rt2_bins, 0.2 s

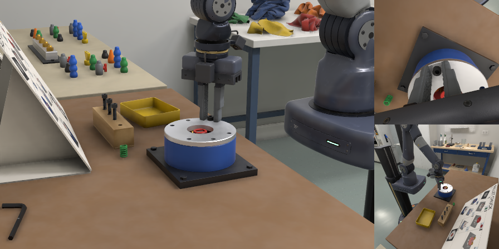R 401 -34 947, 1 0 -100, -57 82 0, 19. Base. Camera 1043 947 1329, -48 -81 -33, -86 51 0

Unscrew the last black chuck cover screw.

0 128 128 128 128 129 50 211 128 128 128
